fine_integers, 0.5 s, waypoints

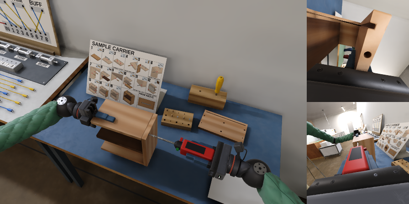R 565 -110 251, 3 100 -2, 100 -3 0, 42. L 571 202 246, 1 -100 1, 0 1 100, 16. Base. Camera 180 -124 931, 60 24 -76, 38 -93 0
56455,-11028,25130,-12429,-12108,-12195,4184,57060,20215,24567,15579,83,134,1581,0,0,0

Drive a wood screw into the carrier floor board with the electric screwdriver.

56419,-9635,25167,-12374,-12072,-12195,3227,56975,19879,24400,15682,173,94,0,2,1,-2
